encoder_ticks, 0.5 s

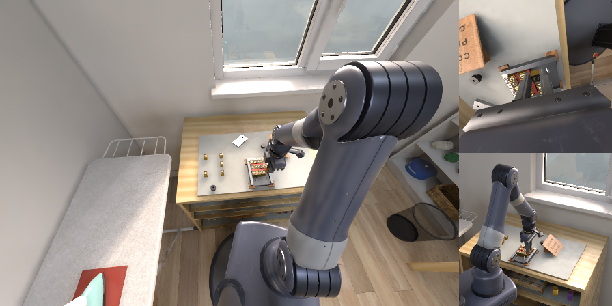R joints -14 33 108 0 39 83, 411 86 84, 0 0 -100, -94 -35 0, 19. Torso joints 509. Base. Head 15 55. Camera 11 172 724, 55 15 -82, 26 -97 0
1893,2421,3276,2051,2497,2991,19,509,0,0,2048,2218,2673

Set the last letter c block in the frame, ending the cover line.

1887,2453,3279,2051,2462,3003,10,509,0,0,2048,2217,2673
